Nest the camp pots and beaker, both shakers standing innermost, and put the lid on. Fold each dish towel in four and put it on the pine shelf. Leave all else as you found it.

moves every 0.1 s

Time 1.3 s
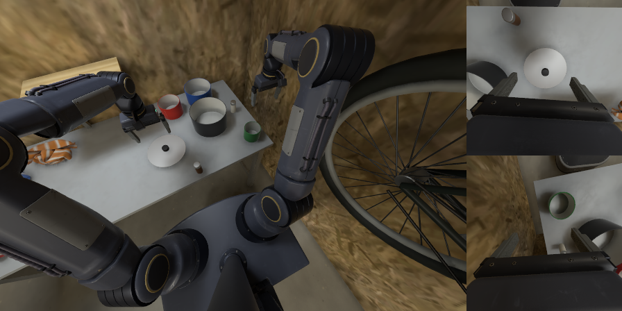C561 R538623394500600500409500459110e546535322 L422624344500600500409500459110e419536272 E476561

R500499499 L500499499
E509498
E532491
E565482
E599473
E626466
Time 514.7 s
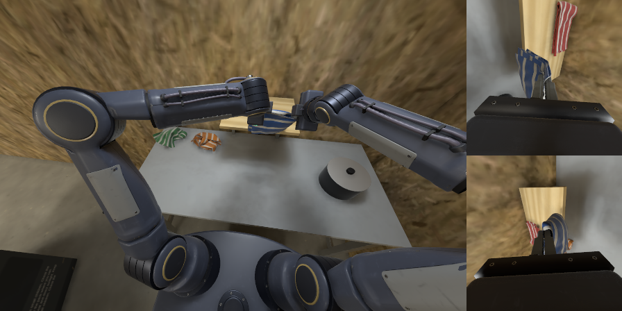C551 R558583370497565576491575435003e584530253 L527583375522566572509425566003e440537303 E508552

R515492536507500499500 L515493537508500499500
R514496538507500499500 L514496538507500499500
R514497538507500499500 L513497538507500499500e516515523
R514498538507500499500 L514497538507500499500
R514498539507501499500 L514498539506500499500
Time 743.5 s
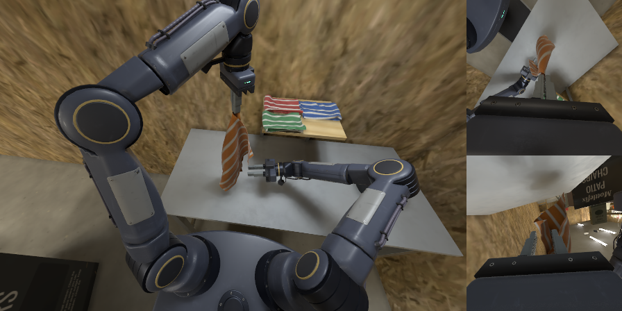C551 R519658355403522506491484402031e612592307 L504571354501600500454500589002e452534299 E508552

R492501506502489502500
R488503502501493501500
R485503500
R484503499e490501508
R483502499e491504508
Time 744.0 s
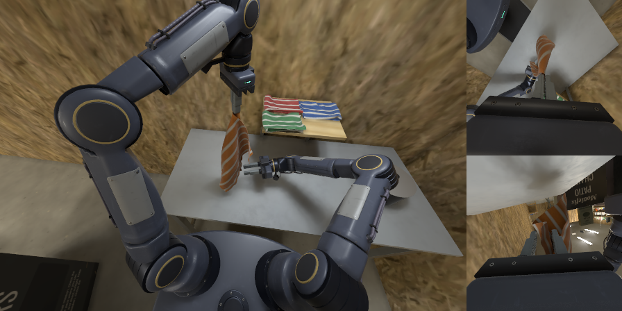C551 R514660357402520495502485401031e606595313 L504570354501600500454500589002e452534299 E508552

R484502499e492504507
R485502498e495506505
R489502498e495503504
R493501499e497504503
R497500499e498502502
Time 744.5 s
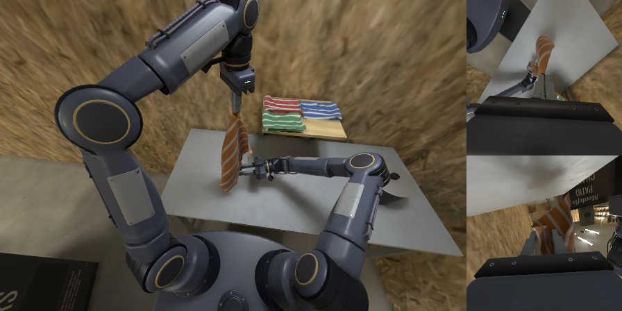C551 R507661356402520496501485401031e604596315 L504570354501600500454500589002e452534299 E508552

hold
hold
hold
hold
hold
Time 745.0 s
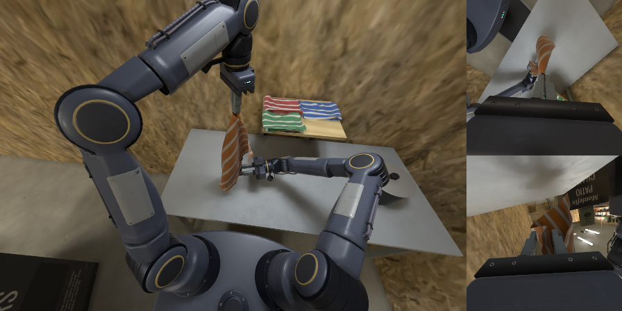C551 R507661356402520496501485401031e604597315 L504571354501600500454500589002e452534299 E508552

hold
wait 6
R499499499500500500497
hold
hold
R499500499500500500494
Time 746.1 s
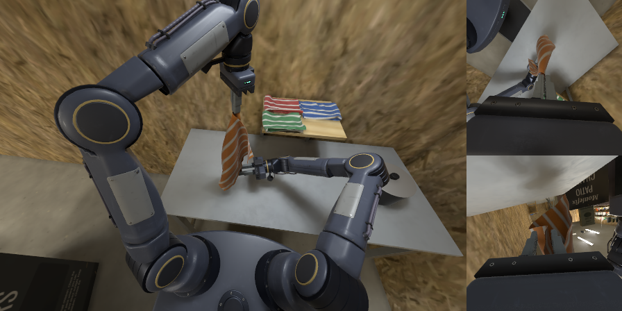C551 R507661356402520496501485401028e604597316 L504570354501600500454500589002e452534299 E508552

R499500499500500500487
hold
R499499499500500500494
hold
R499500499500500499492
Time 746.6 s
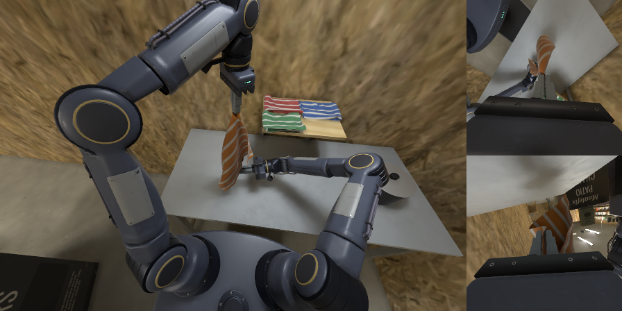C551 R507661356402520496501485401008e603597316 L504570354501600500454500589002e452534299 E508552

hold
hold
hold
hold
hold
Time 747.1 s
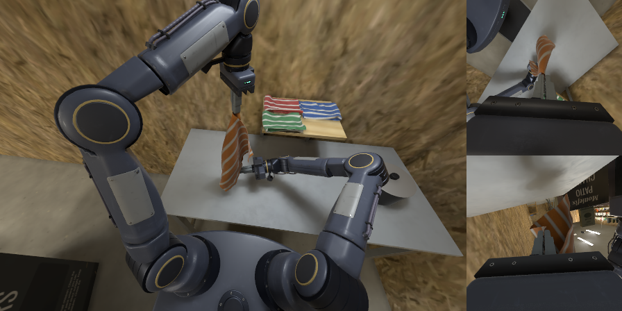C551 R507661356402521496501485401002e603596316 L504570354501600500454500589002e452534299 E508552

hold
hold
hold
hold
hold
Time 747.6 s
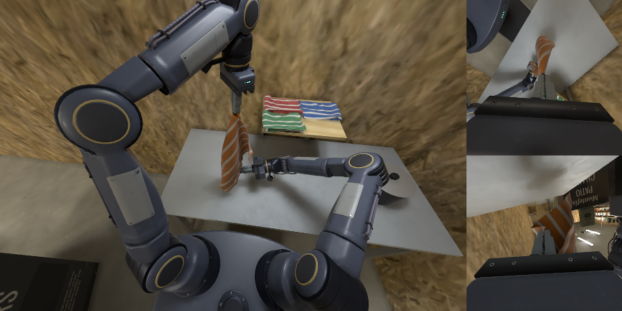C551 R507661356402521496501485401002e603596316 L504570354501600500454500589002e452534299 E508552

hold
hold
R501498499 L499501499500499500500
R504497499500500498500 L498502499499498499500
R509496498501500496500 L497505500498496498500
R513495498501500495500 L495508501498494497500
